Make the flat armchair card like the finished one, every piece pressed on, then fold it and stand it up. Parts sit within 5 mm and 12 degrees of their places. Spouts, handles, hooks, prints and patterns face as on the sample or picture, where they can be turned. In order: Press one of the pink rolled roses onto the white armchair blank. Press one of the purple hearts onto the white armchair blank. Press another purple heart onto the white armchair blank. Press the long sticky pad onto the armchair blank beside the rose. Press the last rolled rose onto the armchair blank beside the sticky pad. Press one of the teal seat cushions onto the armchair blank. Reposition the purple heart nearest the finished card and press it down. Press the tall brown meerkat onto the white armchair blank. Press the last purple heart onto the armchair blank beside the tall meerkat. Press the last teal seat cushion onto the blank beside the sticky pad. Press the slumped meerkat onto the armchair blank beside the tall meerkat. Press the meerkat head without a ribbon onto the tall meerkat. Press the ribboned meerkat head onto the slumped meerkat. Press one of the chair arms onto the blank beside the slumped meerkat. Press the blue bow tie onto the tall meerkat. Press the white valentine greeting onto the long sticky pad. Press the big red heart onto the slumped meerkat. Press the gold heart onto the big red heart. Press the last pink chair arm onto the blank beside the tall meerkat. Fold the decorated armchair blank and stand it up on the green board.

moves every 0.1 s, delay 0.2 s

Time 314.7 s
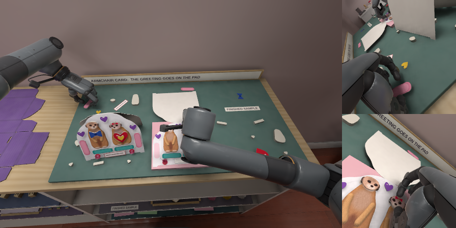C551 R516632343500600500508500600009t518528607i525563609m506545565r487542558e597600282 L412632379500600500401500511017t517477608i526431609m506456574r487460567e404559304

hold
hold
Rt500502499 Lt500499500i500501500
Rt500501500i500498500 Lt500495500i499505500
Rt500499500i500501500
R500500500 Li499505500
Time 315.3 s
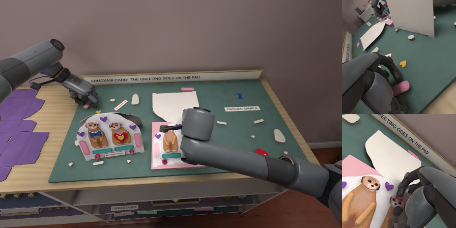C551 R516633343500600500508500600010t518528607i525563609m506545565r487543558e597600282 L411634379500600500401500511016t517476608i526431609m506456574r487460567e404560304

Rt500498500i500502500 Li499505500
Ri500502500 Lt500499500i499505500
Ri500503500m500500502r500499502 Lt500498500i499505500
Rm500499505r500499505 L500500500t500497500i500500499
Rm500499507r500499505 Lt500496499i500499499
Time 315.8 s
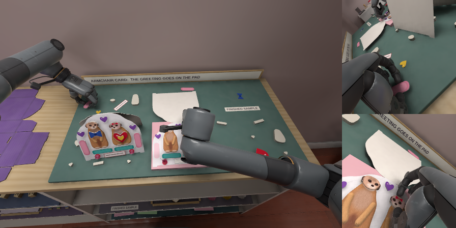C551 R516633342500600500508500600012t518526607i526565609m506545565r487543558e597600282 L412633379500600500401500511008t517471608i525438609m506456574r487460567e404560304

R500500500m500499507r500499505 Lt500500499i500503498
Rm500500505r500499504 Lt500500499i499505499m500500498r500500497
Rm500500503r500499503 Lm500500497
Lr500500497
R500496500m500500501r500500501 Lm500500497r500500497
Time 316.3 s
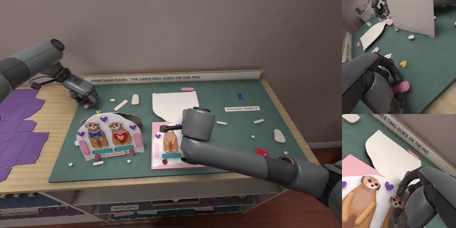C551 R516633342500600500507500600013t518526607i526567609m506544574r487541565e597600282 L412634379500600500401500511006t517470607i525439609m506456574r487460565e404560304

R500491500 Lm500500497
R501492493497500500500 Lt501499499m500500497r500500497
R502496483493500500500 Lt501498499i500504498m500500497r500499498
R502501483494500500500 Lm500500497r500499498
R501504492 Lr500499498
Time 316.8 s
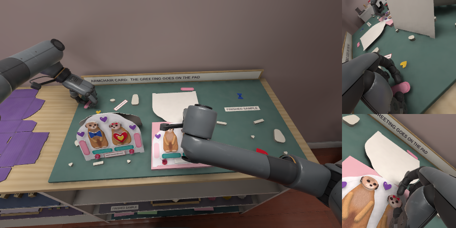C551 R516630340500600497507503600013t518526607i526567609m506544575r487540566e597600283 L412633379500600500401500511006t517470607i525440609m506456569r487459561e404560304

R500506499 Lm500500498r500499498
R500507501
R499505500e502498500
hold
R500503499i500501501
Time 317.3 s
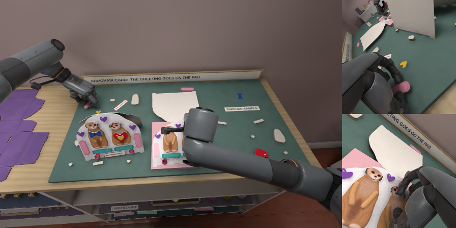C551 R517632337499600493508507599013t518526607i526566608m506544575r487540566e598601281 L412633379500600500401500511005t518470607i525440609m506456566r487458558e404560304

R500503499499500500500 Lt500499500
Ri500501502
hold
hold
R499498500t500496500i501506502 L498495500
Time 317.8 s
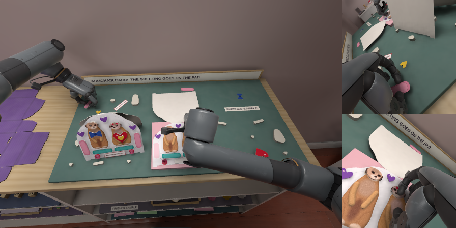C551 R517632337499600494508507599013t518526607i526567608m506544575r487540566e598600281 L412634379500600500401500511005t518470607i525440609m506456566r487458558e404560304

R502491502t500492500i501510502 L501490500
R515485514t500493500i501511501 L516482501t500497499i500505498
R531484526i501504499 L534478500t500497499i500503499
R543489535i500499499 L549483498i500502500m500500501r500501501
R549496540 L558492495m500500502r500501502
